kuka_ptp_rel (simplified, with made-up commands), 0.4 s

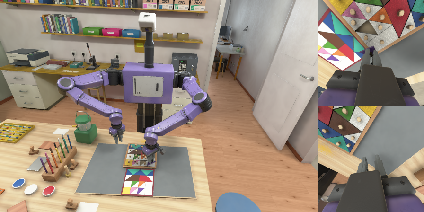R joints 96 58 48 138 -96 -75 60, 296 -188 109, 0 1 -100, 72 -69 0, 23. L joints 91 18 56 99 -77 -66 -38, 421 39 72, 0 0 -100, -67 74 0, 10. Torso joints 804. Base. Camera 1161 67 907, -86 1 -51, -1 100 4

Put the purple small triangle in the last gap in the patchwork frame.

R: PTP_REL {A1 2.84, A2 8.38, A3 -2.90, A4 1.44, A5 -0.10, A6 -0.92, A7 -6.80}
L: PTP_REL {A1 -1.26, A2 -6.13, A3 0.37, A4 -2.24, A5 0.24, A6 -0.36, A7 11.87}
L: GRIP(8.0)
SET_torso({t1 1.3})
